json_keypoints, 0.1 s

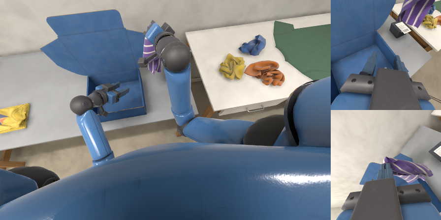R 552 -58 1264, 94 16 -30, -13 -64 -75, 2. L 501 127 1016, 62 -56 -56, -67 -74 0, 50. Base. Camera 88 -12 1594, 39 -8 -92, -20 -98 0
{"right": {"points": [439.4, -76.6, 1299.6, 553.8, -50.4, 1272.4, 551.0, -64.7, 1255.6]}, "left": {"points": [427.3, 193.6, 1083.1, 477.7, 100.7, 1016.3, 524.7, 152.8, 1016.2]}, "base": [0.0, 0.0, 0.000]}

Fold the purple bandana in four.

{"right": {"points": [439.3, -76.8, 1299.2, 554.4, -52.0, 1273.1, 550.4, -64.8, 1253.9]}, "left": {"points": [427.3, 193.7, 1083.1, 477.7, 100.8, 1016.3, 524.7, 152.8, 1016.1]}, "base": [-0.2, 0.0, 0.000]}
